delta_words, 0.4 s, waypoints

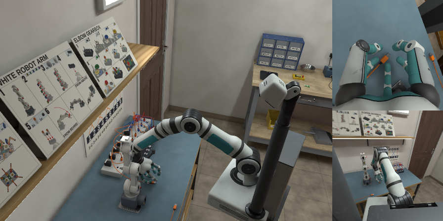R -15 1241 1240, 54 84 7, -13 17 -98, 48, tips 0 -32 147, 30 -10 147, 19 26 146, -19 26 147, -30 -10 147. Base. Camera 1289, 3 53 85, 100 -5 0

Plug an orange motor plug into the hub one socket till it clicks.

R right 3 down 18 near 7 tipright 2 close 1t500501500i500500500m500500500r501499500l501500500 B500500500
